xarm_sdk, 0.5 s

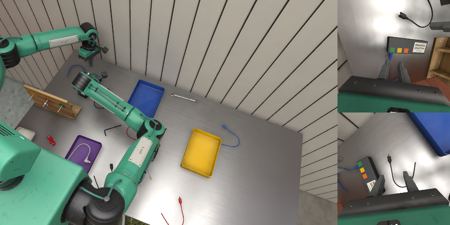R 587 109 931, 40 -3 -92, -34 -93 -12, 51. L 702 234 939, -28 -1 -96, -95 14 27, 22. Base. Camera 54 -354 2016, 47 7 -88, 38 -92 13
right.set_servo_cartesian([586.6, 109.2, 931.4, -172.4, -22.6, -23.1])
right.set_gripper_position(390)
left.set_servo_cartesian([702.0, 234.4, 938.7, 164.3, -2.9, -97.7])
left.set_gripper_position(174)
base.move(0.0, 0.0, 0.0)

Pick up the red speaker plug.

right.set_servo_cartesian([541.7, -29.7, 933.7, -167.0, -13.5, -48.4])
left.set_servo_cartesian([670.3, 146.9, 999.4, 170.4, -14.8, -126.6])
left.set_gripper_position(313)
base.move(0.2, 0.1, 0.0)
